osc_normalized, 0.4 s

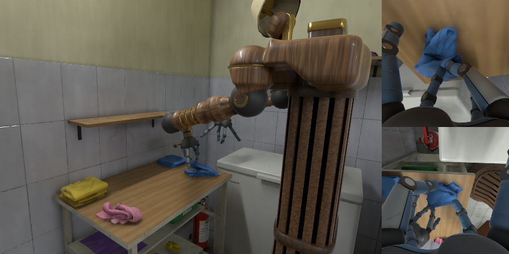R 540 -434 219, 8 9 -99, -71 70 0, 50, tips 0 -35 179, 146 0 158, 0 35 179, -145 0 158. L 633 -234 90, -24 -9 -97, 91 33 -26, 1, tips 0 10 181, 116 0 177, 0 -11 183, -116 0 177. Base. Camera -207 993 592, 57 -80 -17, -81 -58 3

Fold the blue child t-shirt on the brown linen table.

[0.000, 0.000, 0.000, 0.000, 0.000, 0.000, 0.49, 0.000, 0.000, 0.000, 0.000, 0.000, 0.000, 0.000, 0.000, 0.000, 0.000, 0.000, 0.000, 0.000, 0.015, 0.083, 0.021, -0.019, 0.000, 1.00, 0.000, 0.000, 0.000, 0.000, 0.000, 0.000, 0.000, 0.000, 0.000, 0.000, 0.000, 0.000, 0.000, 0.000, 0.000]
